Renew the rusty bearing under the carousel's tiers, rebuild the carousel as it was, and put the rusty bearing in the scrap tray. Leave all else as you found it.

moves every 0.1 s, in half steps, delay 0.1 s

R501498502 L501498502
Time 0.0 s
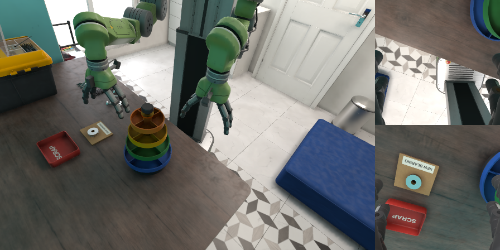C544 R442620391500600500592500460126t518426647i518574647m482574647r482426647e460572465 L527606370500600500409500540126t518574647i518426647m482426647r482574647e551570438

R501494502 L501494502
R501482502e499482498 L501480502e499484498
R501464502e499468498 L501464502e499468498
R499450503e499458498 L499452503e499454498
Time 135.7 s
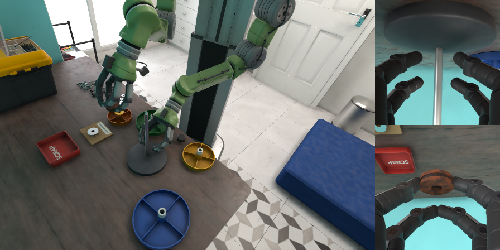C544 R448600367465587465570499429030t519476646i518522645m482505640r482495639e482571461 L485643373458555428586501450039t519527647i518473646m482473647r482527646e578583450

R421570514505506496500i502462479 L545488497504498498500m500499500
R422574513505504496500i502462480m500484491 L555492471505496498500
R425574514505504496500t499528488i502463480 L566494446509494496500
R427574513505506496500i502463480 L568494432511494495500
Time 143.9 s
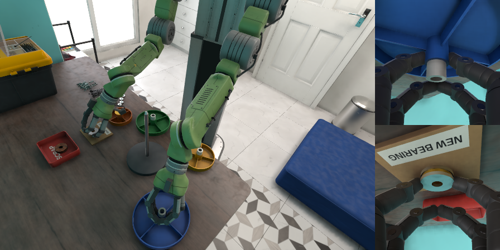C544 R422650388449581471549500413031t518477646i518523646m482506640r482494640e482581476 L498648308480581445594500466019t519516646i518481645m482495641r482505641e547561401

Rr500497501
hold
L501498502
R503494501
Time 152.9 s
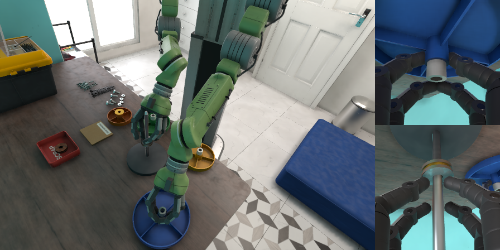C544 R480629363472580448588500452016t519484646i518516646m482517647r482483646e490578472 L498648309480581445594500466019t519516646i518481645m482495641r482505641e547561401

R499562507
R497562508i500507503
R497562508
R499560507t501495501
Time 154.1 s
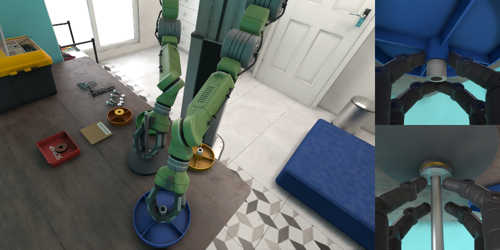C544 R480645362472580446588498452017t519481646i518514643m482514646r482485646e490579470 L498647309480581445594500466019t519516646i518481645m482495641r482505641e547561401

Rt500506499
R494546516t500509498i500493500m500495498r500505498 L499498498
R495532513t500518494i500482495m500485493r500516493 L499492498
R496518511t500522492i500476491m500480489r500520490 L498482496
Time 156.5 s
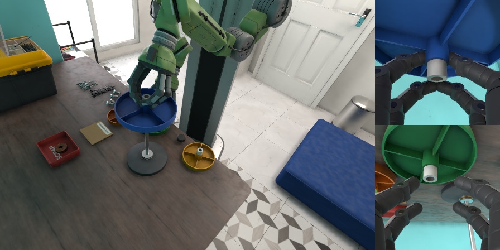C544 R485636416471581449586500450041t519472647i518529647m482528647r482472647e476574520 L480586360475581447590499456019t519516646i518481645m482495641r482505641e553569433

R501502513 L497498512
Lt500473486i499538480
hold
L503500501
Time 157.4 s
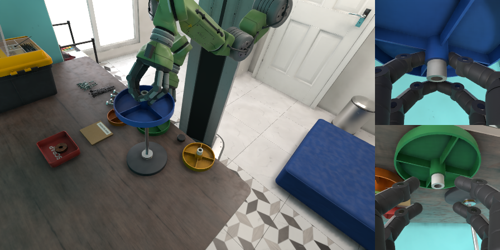C544 R485637418470581449586500449041t519472647i518529647m482528647r482472647e476574521 L479586362474581447590500456019t519516646i518481646m482495641r482505641e553569433

hold
R503498501
hold
R502502499 L503502501
R498508495 L504508500
R492516486 L506516499
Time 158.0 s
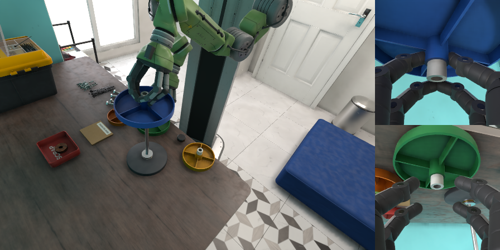C544 R485638418470581449586500449041t519472647i518529647m482528647r482472647e476574521 L479587362474581447590500456019t519516646i518481646m482495641r482505641e553570433

R487528475 L506522499
R484536470 L504524500
R483538468 L503520501501502502500
R486530473t500507500i500494500m500494500r500505500 L501512502
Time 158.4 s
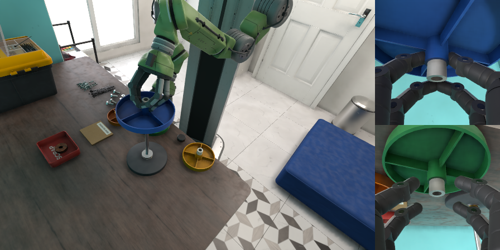C544 R481645411470581449586500449041t519472647i518529647m482528647r482472647e481577516 L480592362474581448590500456019t519516646i518481646m482495641r482505641e555571434

R490520483t500513500i500488500m500489500r500511500 L501504502500500500500
R495510494t500513499i500488500m500488500r500512500
Rt500507500i500488500m500489500r500512500
Rt500507497i500490496m500492497r500508497
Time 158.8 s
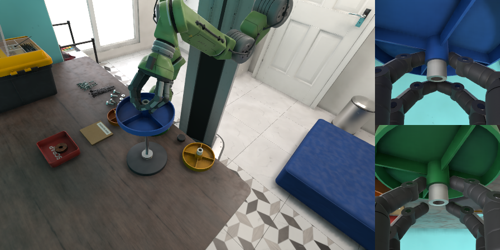C544 R479648409471581449586500449022t519482648i518520648m482516647r482484647e483578514 L480593362474581448590500456019t519516646i518481646m482495641r482505641e555572434

Rt500517491i500475487m500480489r500519489
Rt500527485i500463478m500470481r500529481
R502500499t500527485i500463478r500524485
Rt500529486i500461478m500477487r500523488
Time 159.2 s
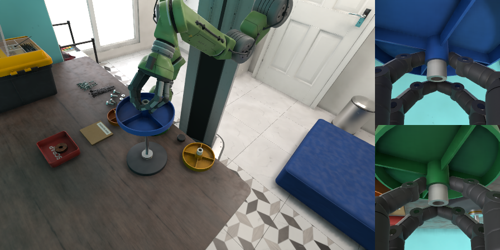C544 R479648409470581449586500449019t519484646i518519646m482504641r482494640e483578514 L480593362474581448590500456019t519516646i518481646m482495641r482505641e555572434

Rt500528486r500522488
L503502503
Rm500477486 L503510503
L502526504
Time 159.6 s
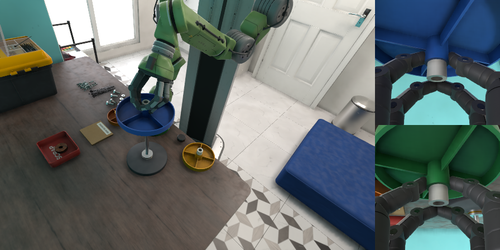C544 R480648409470581449586500449019t519484646i518519646m482504641r482495641e483578514 L480594362474581448590500456019t519516646i518481646m482495641r482505641e556572435

L501542502
L501562502
L503580501
L503594503
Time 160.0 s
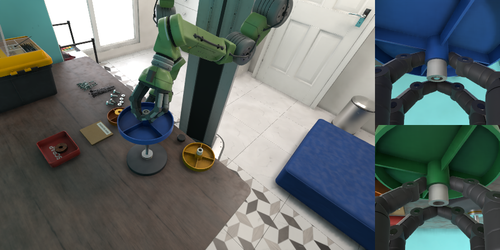C544 R480648409470581449586500450019t519484646i518519646m482504641r482495641e483578514 L480608362474581448590500456019t519516646i518481646m482495641r482505641e558575436

L503602503
L502600504
L502592504
L502576504
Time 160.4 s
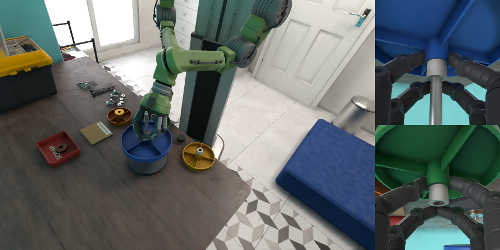C544 R480648409470581449586500449019t519484646i518519646m482504641r482495641e483578514 L480629362474581448590500456019t519516646i518481646m482495641r482505641e560578438

L503558503
L503540503
L503526501
L501516502t500486494i500521492m500512494r500488494
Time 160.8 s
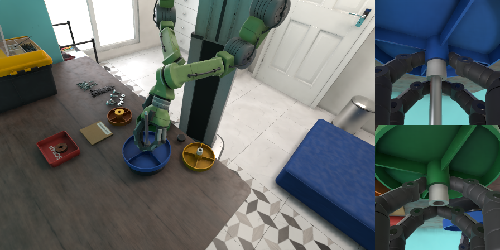C544 R480648409470581449586500449019t519484646i518519646m482504641r482495641e483578514 L480640362474581448590500456019t519516646i518481646m482495641r482505641e560579438

L501504502500496500500t501500500i500501500m500501500r500499500
Lt500501500i500499500m500499500r500501500
L503500501t500501500i500499500m500499500r500501500
Lt500501499i500499499m500499499r500501499
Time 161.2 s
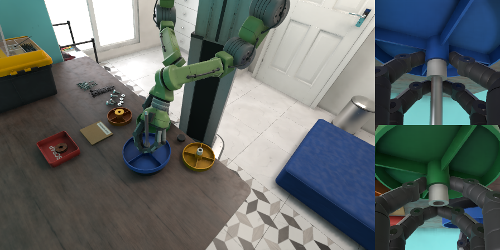C544 R480648409470581449586500449019t519484646i518519646m482504641r482495641e483578514 L480640362475581447590500457024t519519646i518479646m482493642r482507642e559579437

L503500501t500502500i500498500m500498500r500502500
L504496505t500509500i500492500m500487502r500514502
L508490512t500508501i500491501m500484504r500516504
L511478526t500505501i500495501m500485504r500515504
L518464540i500500501m500491502r500509502
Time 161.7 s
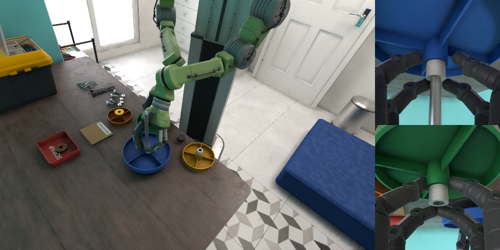C544 R479648409471581449586500449019t519484646i518519646m482504641r482495641e483578514 L481639364475581447590500457039t519527646i518471647m482480645r482520645e562579439

L527460545500496500500t499501500i500501500m500494501r500506501
L537464543500494500500
L551476534500488500500t500501500
L565494523500478500500
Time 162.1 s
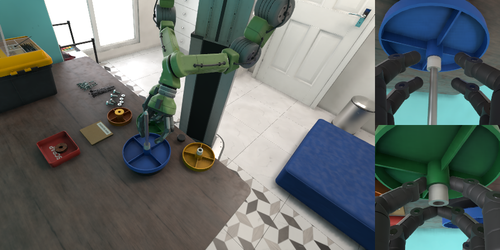C544 R480648409470581449586500450019t519484646i518519646m482504641r482495641e483578514 L487631373476581446592500460040t518528647i518472647m482473646r482527646e570580445

R501494502501500502500 L581506514500470500500m500499500r500501500
R501486502 L594512510500466500500
R502474499499500503500 L599514510499464498500
R503460497 L602516511499462498500
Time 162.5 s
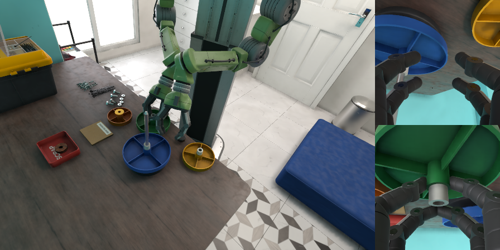C544 R479646409470581449586501450019t519484646i518519646m482504641r482495641e483578514 L506633376489581443598501481040t519528647i518472647m482472646r482528646e581581451

R501440488499500503500 L593514511499464498500
R500424480498498501500 L578512509499470498500
R501414473 L555508506500478500500
R501406469500498500500 L535506504500486500500
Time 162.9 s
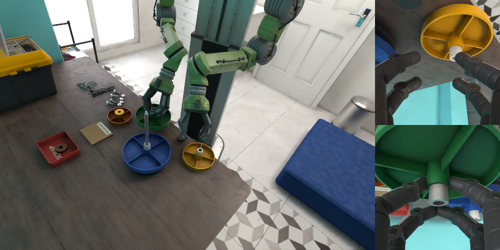C544 R480632406470580448587501450019t519484646i518519646m482504641r482495641e483577513 L525636378503581442600500505040t519528647i518472647m482472646r482528646e588580456

R500402467501498502500 L521504502499492498500
R499400468501498502500
R499402468500498500500
R501402469500498500500e511486451 Le499502498
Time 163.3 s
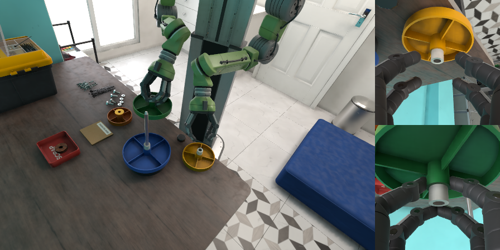C544 R480611399470580448588501452019t519484646i518519646m482504641r482495641e485576504 L528636378506581442599500510040t519528647i518472647m482472646r482528646e589580457

R501406464500498500500
R500416456500496500500
R501432443500496500500
R501448429500496500500
